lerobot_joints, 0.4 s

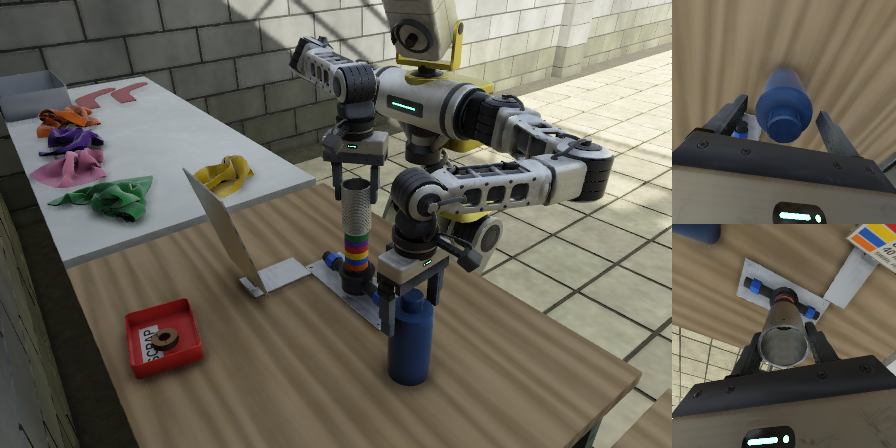R joints 116 -20 -98 54 -60 91 -144, 401 165 223, 0 0 -100, 59 -81 0, 57. L joints 98 62 -93 83 93 -94 -67, 482 394 130, 0 0 -100, 100 4 0, 96. Torso joints 393. Base. Camera 929 794 644, -52 -69 -51, -79 62 -3
{"right_j1.pos": 116.2, "right_j2.pos": -19.7, "right_j3.pos": -98.2, "right_j4.pos": 54.0, "right_j5.pos": -60.0, "right_j6.pos": 91.3, "right_j7.pos": -143.8, "right_grip.pos": 52, "left_j1.pos": 97.6, "left_j2.pos": 62.1, "left_j3.pos": -93.0, "left_j4.pos": 82.8, "left_j5.pos": 92.9, "left_j6.pos": -94.1, "left_j7.pos": -66.8, "left_grip.pos": 88, "t1.pos": 393.3, "forward.pos": 0.0, "left.pos": 0.0, "turn_left.pos": 0.0}

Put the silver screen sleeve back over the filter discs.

{"right_j1.pos": 110.2, "right_j2.pos": -18.8, "right_j3.pos": -102.8, "right_j4.pos": 59.9, "right_j5.pos": -63.6, "right_j6.pos": 83.6, "right_j7.pos": -140.9, "right_grip.pos": 47, "left_j1.pos": 96.7, "left_j2.pos": 62.3, "left_j3.pos": -93.1, "left_j4.pos": 83.1, "left_j5.pos": 92.6, "left_j6.pos": -93.0, "left_j7.pos": -66.7, "left_grip.pos": 88, "t1.pos": 393.6, "forward.pos": -0.2, "left.pos": 0.0, "turn_left.pos": 0.0}
